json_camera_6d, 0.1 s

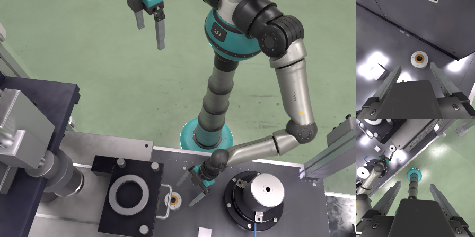R -71 -218 688, 0 46 89, -61 -71 36, 80. L 28 289 1030, -51 66 55, -55 -74 39, 80. Camera 1150, 0 -45 -89
{"right": {"position": [-0.071, -0.218, 0.688], "rotation": [-0.792, 0.542, -0.280, -0.610, -0.706, 0.360], "gripper": 0.080}, "left": {"position": [0.028, 0.289, 1.030], "rotation": [-0.663, 0.099, -0.742, -0.547, -0.741, 0.390], "gripper": 0.080}}

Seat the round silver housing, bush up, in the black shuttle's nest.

{"right": {"position": [-0.071, -0.217, 0.688], "rotation": [-0.792, 0.543, -0.279, -0.610, -0.706, 0.360], "gripper": 0.080}, "left": {"position": [0.011, 0.298, 1.048], "rotation": [-0.663, 0.098, -0.742, -0.547, -0.741, 0.390], "gripper": 0.080}}
